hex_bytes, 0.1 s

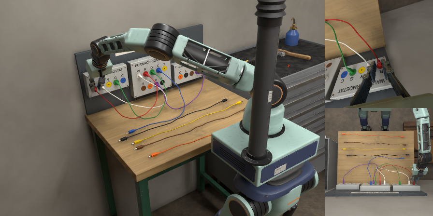R -341 610 1347, -30 82 49, -85 0 -52, 21. Base. Camera 785, -3 48 88, 100 6 0

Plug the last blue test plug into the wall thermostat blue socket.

8427E676979C7FE774D8F800800800
